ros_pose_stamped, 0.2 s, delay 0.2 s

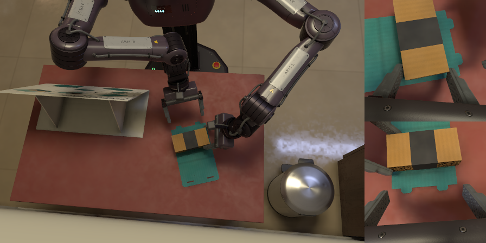R 440 24 64, 52 9 -85, 18 -98 0, 110. L 516 99 39, -6 -56 -83, -100 7 2, 65. Base. Camera 815 75 1114, -32 -6 -95, 3 100 -7
right_pose: {position: {x: 0.4402, y: 0.0236, z: 0.0641}, orientation: {x: -0.957, y: -0.087, z: -0.275, w: 0.023}}
right_gripper: {position: 0.1100}
left_pose: {position: {x: 0.5160, y: 0.0986, z: 0.0386}, orientation: {x: 0.655, y: -0.696, z: 0.193, w: 0.222}}
left_gripper: {position: 0.0646}
base: {forward: 0.0000, left: 0.0000, turn_left: 0.000}

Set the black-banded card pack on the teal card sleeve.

right_pose: {position: {x: 0.4418, y: 0.0238, z: 0.0604}, orientation: {x: -0.965, y: -0.089, z: -0.245, w: 0.019}}
left_pose: {position: {x: 0.5151, y: 0.1029, z: 0.0280}, orientation: {x: 0.649, y: -0.702, z: 0.191, w: 0.225}}
left_gripper: {position: 0.0807}
